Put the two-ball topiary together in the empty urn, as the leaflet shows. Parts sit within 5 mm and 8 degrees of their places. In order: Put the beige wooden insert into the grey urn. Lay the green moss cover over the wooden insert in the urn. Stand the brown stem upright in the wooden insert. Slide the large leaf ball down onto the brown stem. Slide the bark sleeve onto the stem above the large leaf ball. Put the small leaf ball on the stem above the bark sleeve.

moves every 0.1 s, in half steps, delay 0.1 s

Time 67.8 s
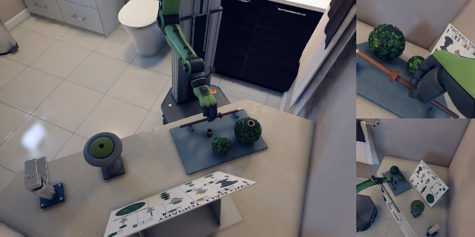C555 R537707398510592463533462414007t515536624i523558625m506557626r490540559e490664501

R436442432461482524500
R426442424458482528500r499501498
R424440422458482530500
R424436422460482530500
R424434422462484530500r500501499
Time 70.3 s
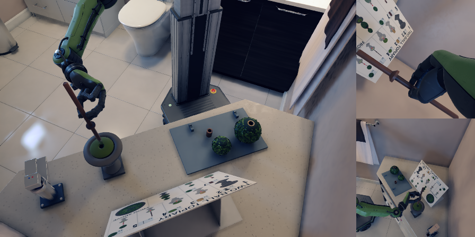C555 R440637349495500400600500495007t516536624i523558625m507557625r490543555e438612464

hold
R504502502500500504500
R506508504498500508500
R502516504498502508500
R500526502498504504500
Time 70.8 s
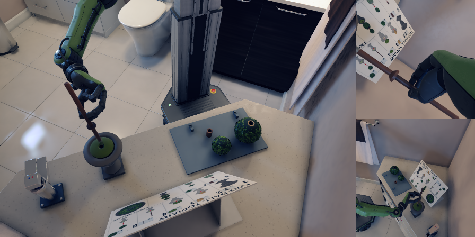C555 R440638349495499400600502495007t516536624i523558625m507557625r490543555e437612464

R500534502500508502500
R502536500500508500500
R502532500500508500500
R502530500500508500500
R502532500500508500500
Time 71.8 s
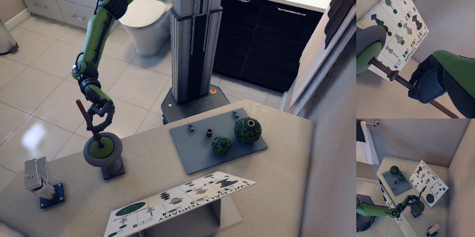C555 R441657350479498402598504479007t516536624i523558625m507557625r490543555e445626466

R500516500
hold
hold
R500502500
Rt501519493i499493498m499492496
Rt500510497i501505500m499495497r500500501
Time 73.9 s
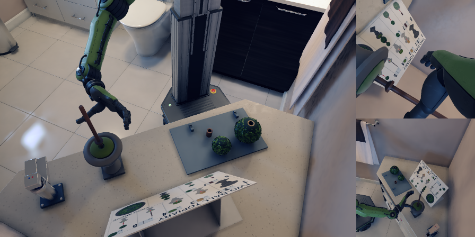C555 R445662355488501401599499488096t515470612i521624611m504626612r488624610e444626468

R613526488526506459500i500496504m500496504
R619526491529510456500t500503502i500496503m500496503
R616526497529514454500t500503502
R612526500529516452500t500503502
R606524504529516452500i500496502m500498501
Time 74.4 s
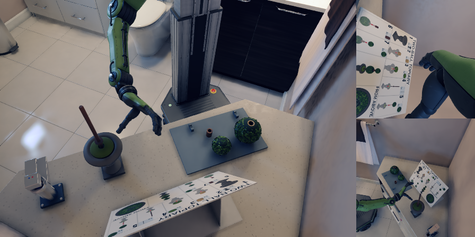C555 R474670353486530405591466476096t515473615i521619616m504619617r488620614e449636471

R602522508529516454500t500498498i501500500m499500500
R597522512529516456500t500500499
R597522516529518456500t500501500m500501500
R597518516531518456500t500501501
R597516520531518456500
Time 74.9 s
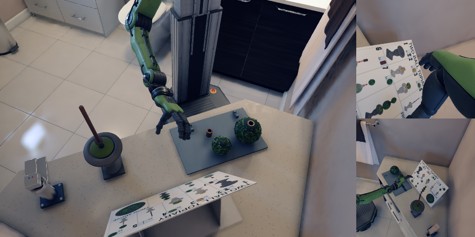C555 R501677356491558419565442451096t515475615i521618616m504619617r488620614e464649474

R595514521531516456500
R595512523533516456500
R595508525532516458500
R595508527534516458500
R595508527536516458500
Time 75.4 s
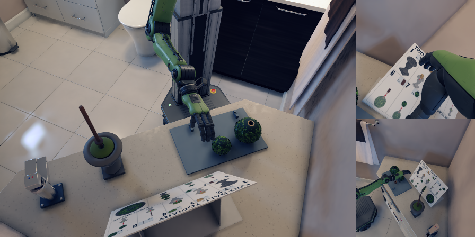C555 R527681362507580440531441426096t515475615i521619616m504620618r488620614e483659475

R594506529536516458500
R594504531536516460500
R594502533538516460500
R594500533538514462500
R592498533536514464500
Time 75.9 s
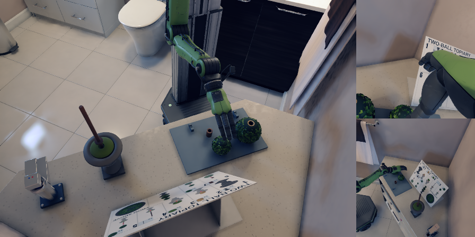C555 R552683371532588466500464407096t515475615i521619616m504620618r488620614e503663476

R586498533536514466500
R578500531532512470500
R565502526527510476500
R549504521521508481500
R533510514515504489500
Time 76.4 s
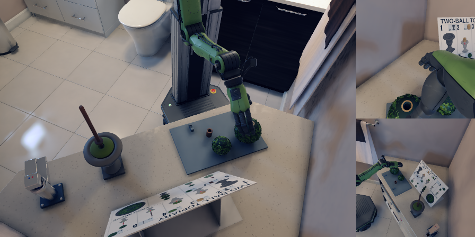C555 R573682379553584486483494402096t515475615i521619616m504620618r488620614e520662476

R520514509508502494500
hold
hold
hold
R500510500
R498520500
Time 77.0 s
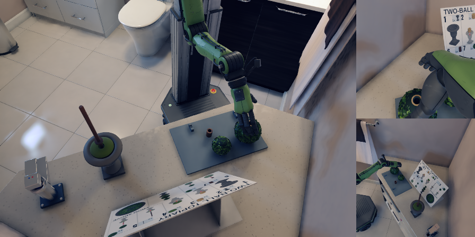C555 R576684381556582489481500402096t515475615i521619616m504620618r488620614e524662476

R498536500500502500500
R498548500
R498564500
R500570500t500502502i500497503m500495503r500495503
R500566500t500505503i500496503
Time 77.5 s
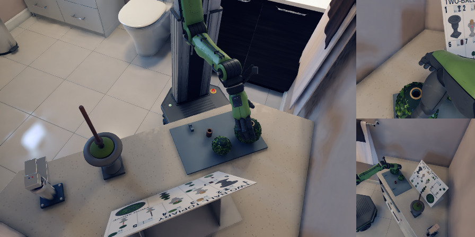C555 R576695380556582489481500402096t515475615i521619616m504620618r488620614e523663477

R498554500i500494504m500494504r500495503
R498538500t500504502i500493504m500495503r500496503
R498526500i500494503m500495503r500496503
Rt500502501i500494503m500495503r500495503
Rt500502501i500495503m500495503r500494503
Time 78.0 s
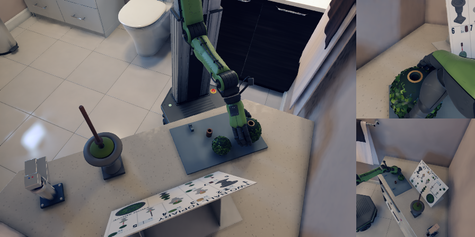C555 R576707381556582489480500402096t515480619i521611622m504612623r488613618e522663477

R500500500t500502501m500495502r500494502
Rt500505503i500496502m500494501r500495501
Ri500496502m500494500r499496501
Rt500500499i499500500m500495500r499494500
Rt500503501i499499500m499500500
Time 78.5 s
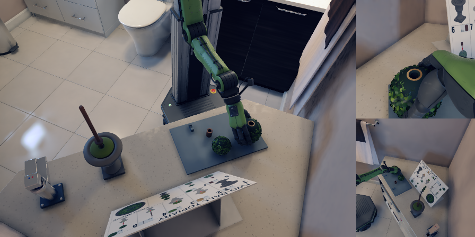C555 R576708381556582489480500402096t515482620i522607624m504604625r488605621e522663477

Rt500510503i499497501m500499500
Rt500514504i500494502m500498500
Rt499515504i500493502m500496500r500498501
R500498500t499512503i500491503m500495501r501496501
R500488500t498510503
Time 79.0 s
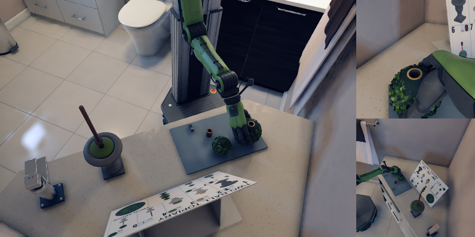C555 R576708381556582489480500402096t516487622i521606624m504604625r487601621e522663477

R498474498m501494501
R494456496500502500500t498510503i500491503r500496501
R485442489500504500500
R463432476500510500500
R442428463500516500500t500514504m500496501r500498500
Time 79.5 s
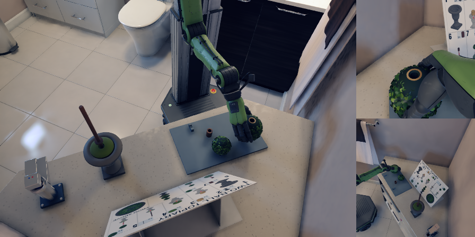C555 R574700380556582488479500402096t514483621i522606624m504603626r487600622e521663477

R423426453500522500500
R411426447500526500500
R407426445500528500500
R405428446500528500500
R403426448500530502500
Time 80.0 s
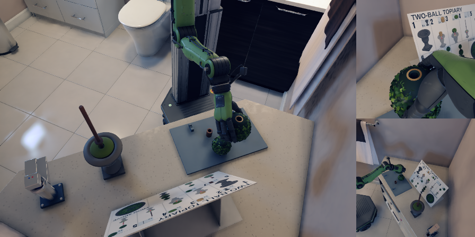C555 R554681367553582478460501408096t514484621i522606624m504603626r487601621e510660467

R401426450502532502500
R401426452500532502500t501514504i499492503m500496500r500497501
R400426456500532502500
R398426460500534502500
R396426464500534502500
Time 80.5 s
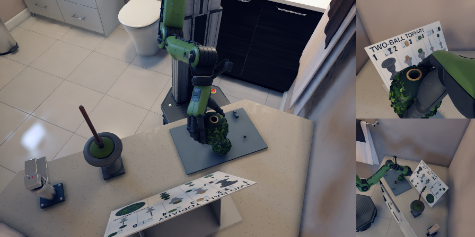C555 R526660353542583463434500425096t515484621i522607624m504603626r487600622e493650451

R396426468500534502500
R393424472500534502500
R393424476500536502500
R393426480498536502500
R393426486498534502500
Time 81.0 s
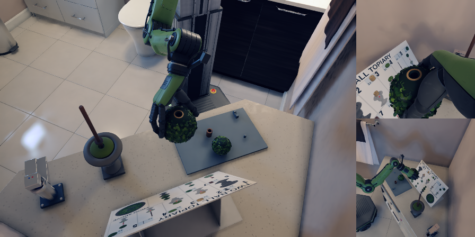C555 R501642345529583452415499447096t515484621i522607624m504603626r487600622e484640442

R390426490500534502500
R390426496500534500500i499491503m501496500r500499500
R390426500500534500500
R391428506500532500500
R391430510500530500500
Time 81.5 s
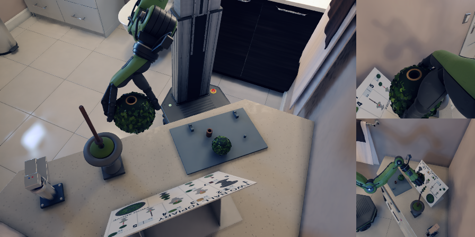C555 R472623342513583445403499476096t515484621i522606624m504603626r487601622e473625435

R397438514498528500500
R405446517498526500500
R419460517498522500500
R435474514498518500500
R457492512500514500500
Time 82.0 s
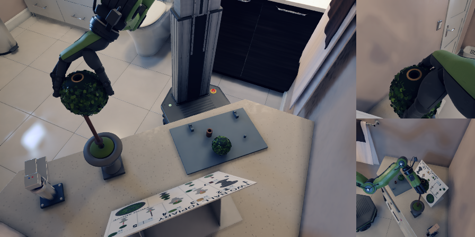C555 R446608345500582443400500500096t515484621i522606624m504603626r487601622e464612433

R475504509500510500500
R490506505
R496502502
hold
hold
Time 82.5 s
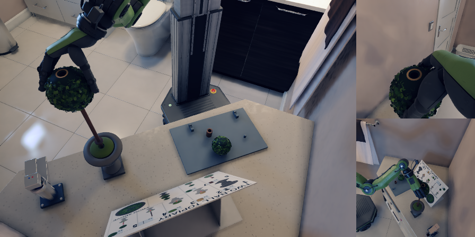C555 R439607347496582443400500507096t515484621i522606624m504603626r487601622e462610434

R504508502498502500500
R504518502498506500500t500513503r500498500
R502524502
R502526502500504500500
R502534500500504500500t499509502m500494501r501496501
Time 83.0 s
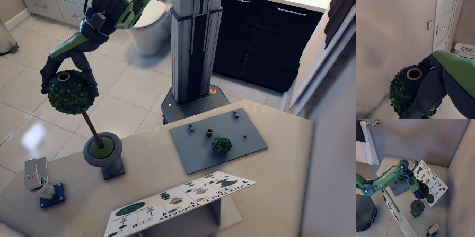C555 R439611347495581442400500510096t516487622i522607624m504604625r487601621e461612435

R502544500500504500500
R502562500500504500500
R500576500500504500500
R500590500
R500598500
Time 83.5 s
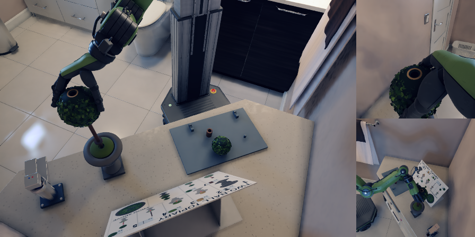C555 R439627347493581442401500513096t516487622i521608623m504604626r487601622e461618439

R502598502500498500500
R500592502500496500500t497508502i499489504r500497501
R500578502500494500500
R500564500500494500500
R502544500500494500500
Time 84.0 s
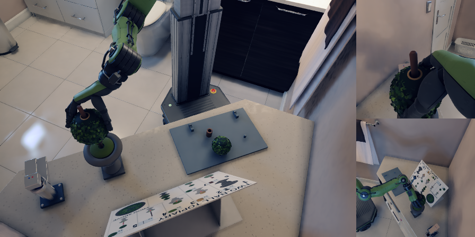C555 R439652347494581442400500510096t514485622i521606624m504604626r487601622e461628446

R502528500
R500514500
R500504500
Rt500509502i500490503m501494500r500498500
hold
Rt500507502i500492502m501496500
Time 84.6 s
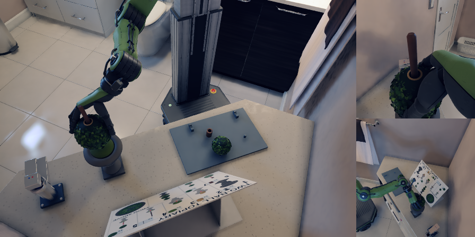C555 R439656347496581442400501508096t514486622i521606624m504604626r487601622e461629447

Rt499501500i499497501m500498500r500499500
Rt499498499i499500500m500500501r500500501
Rt499497498i500502499m500502500r500502500
Rt499496498i500503498m500503499r500503500
Rt500495497i500504497m500505497r500505499
Rt498494497i500508495m500510494r500512494
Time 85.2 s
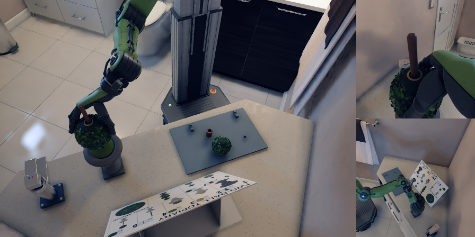C555 R439656347496581442400501508096t514483620i521608623m504606625r487604622e461629447

Rt499496498r500511494
R500500500500500500500r500509495
Rt502500500
Rt502500500
Rr501500500
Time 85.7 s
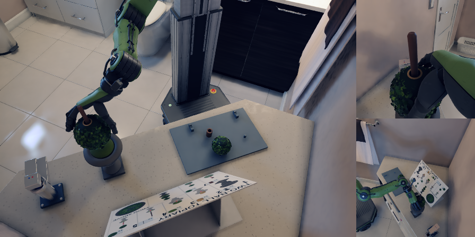C555 R439656347496581442400501508096t515478618i521616618m504616619r488617616e461629447

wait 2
R502490506500504500500
R503480514500508500500
R503468524500512500500
R508458533500516500500
R526450542502510502500
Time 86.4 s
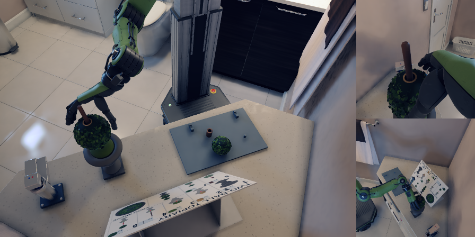C555 R440651351492581442401501515096t515478618i521616618m504616619r488617616e460628447

R549452547506500506500t500504502i500496502m500496502r500496503
R579470547509480511500t500512506i500489507m500488506r500489506
R602494544511460511500r500488505
R610522536513450511500t500510504i500489505m500489504r500488503
R609540528512446509500t500512502i500489502m500490501r500490501
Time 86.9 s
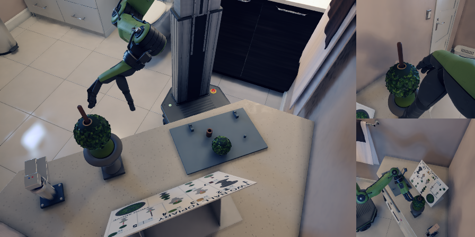C555 R460645363495585447400492495096t515489623i521605624m504604625r488604621e458632453

R607558520510444505500i500491501m500488500r500487500
R603572518510444503500t500505500i500487500m500488500r500487500
R601578518510448499500t500505500i500488500m500488500r500488500
R599580520508452496500t500512500i500488500m500488500r500487500
R597580526506454496500t500512500i500488500m500488500r500488500
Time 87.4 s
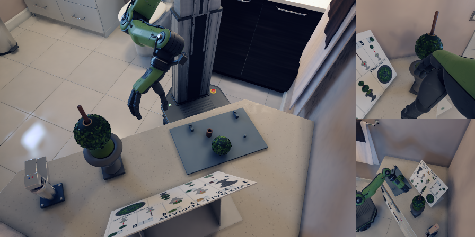C555 R487663369517589457414492449070t515502624i521586625m504586625r488585621e464645464

R596578532504456494500t500511500i500488500m500488500r500488500
R596576536504458494500t500511500i500490500m500493500r500495500
R598576538504460494500t500511500i500495500m500495500r500495500
R596576540504462494500t500501500i500499500m500499500
R594574541502464494500t501504499i500496499m500496499
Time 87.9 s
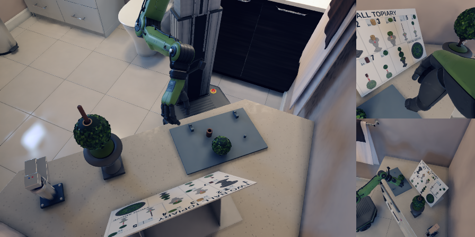C555 R510681377533589469436497423042t515518625i521573625m504574625r488574621e473655474

R584570539502470494500t500503500i500499500m500498500
R574566532502474496500t500505500i500498500m500499500
R559560521500480498500t500502500i500501500
R545552513500484498500t500503500i500498500m500499500
R530540506500490498500t500501500i500501500m499500500
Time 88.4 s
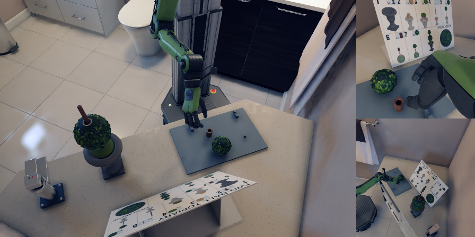C555 R529698386542589479456500410037t515521624i521572625m504573625r488573621e487662484

R518526501
R508514500
R502504500
R500500500500500500500
hold
Rm501500500
R502506498
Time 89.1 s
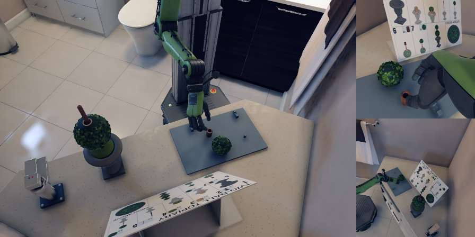C555 R533703386543588481459500409036t515522624i521573625m503572625r488573621e491664486

R506516496500498500500
R510526495500496500500
R514534495500496500500t500504500i500496500m500496500r500496500
R514538493500494500500
R514538493t500504500i500495500m500495500r500496500
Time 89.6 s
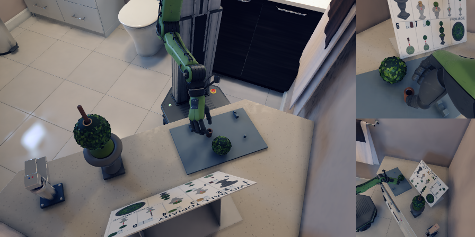C555 R535709385544588482462500408032t515523624i521571625m504571625r488571621e493664485

R510530495500496500500t500504500i500495500m500495500r500496500
R506520496t500504500m500495500r500496500
R502508498t500504500i500495500m500495500r500496500
R502502500t500504500i500495500m500495500r500496500
Rt499499500i500495500m499500500r499496500
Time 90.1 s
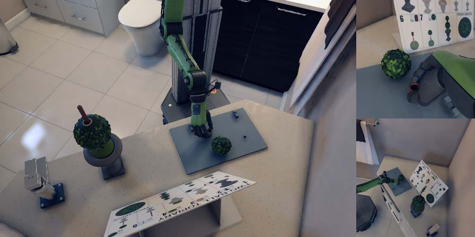C555 R537715384544588483464500407021t516528624i521564625m504564625r488565621e497664484

R500500500t500503499i500499499m500500499r499494500
Rt500508498i499498499m500499499
Rt501513497i499496499m500497499r500497500
Rt501509498i500496499
Rt500508498i500495498m500496499
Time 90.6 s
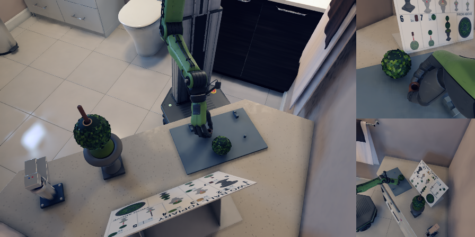C555 R537715384544588483464500407018t516531624i521563626m504564625r487558621e497664484

R500498500t500507498
R500488500
R500474500
R496456496500504500500
R490440491500506500500
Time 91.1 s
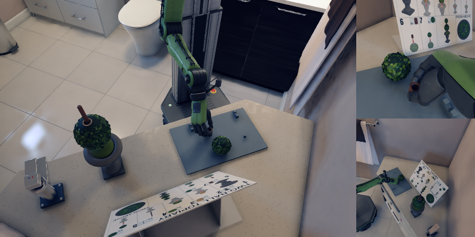C555 R537711384544588483463500407018t516530624i521563625m504563625r487558621e496664484

R475428477500512500500
R458422462502520500500
R441416447502526500500
R431412440500530500500
R425412440500532502500
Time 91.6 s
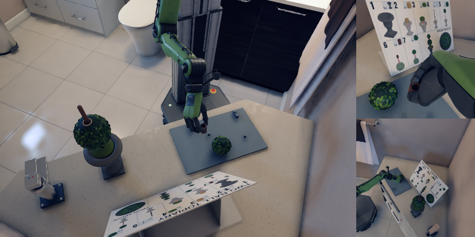C555 R526691375540589476448501414018t516530624i521563625m504563625r487558621e490661476

R423410442500534502500
R421410443500536502500
R419410447500536502500
R417412451500536502500
R414412455500536502500
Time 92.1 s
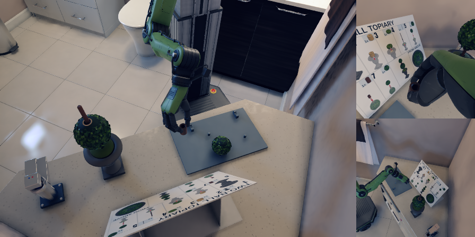C555 R506668359530589465424500435018t516530624i521563625m504563625r487558621e482652459

R412410461500536502500
R412408467498536502500
R409408473498534502500
R407408479500534502500
R407410483500532502500
